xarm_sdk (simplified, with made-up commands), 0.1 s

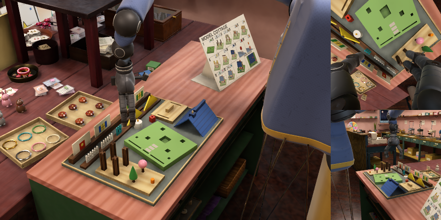R 666 105 196, -1 -1 -100, -47 88 0, 110, tips 0 -70 177, 15 62 178, -15 62 178. Camera 94 1303 1107, 27 -78 -57, -94 -33 0
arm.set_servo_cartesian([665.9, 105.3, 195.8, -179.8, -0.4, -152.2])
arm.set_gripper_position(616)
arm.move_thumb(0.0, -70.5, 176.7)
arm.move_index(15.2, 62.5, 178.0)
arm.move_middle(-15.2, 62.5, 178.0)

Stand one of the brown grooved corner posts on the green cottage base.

arm.set_servo_cartesian([654.6, 155.3, 173.7, -179.8, 0.0, -139.7])
arm.set_gripper_position(519)
arm.move_thumb(0.0, -62.5, 176.7)
arm.move_index(15.2, 50.5, 178.0)
arm.move_middle(-15.2, 50.5, 178.0)
